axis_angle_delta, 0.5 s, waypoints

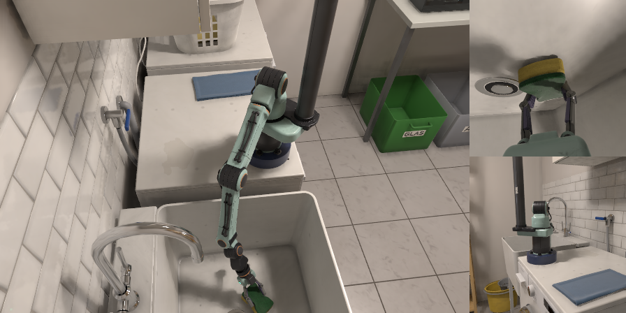R 344 227 35, 10 55 -83, -98 17 0, 44. Camera 700 427 1215, -51 -41 -76, -62 78 0

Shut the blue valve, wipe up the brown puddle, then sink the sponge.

position: 0.0 0.0 -0.6; rotation: -0.41 -0.64 -0.65 0.2; gripper: 4.3
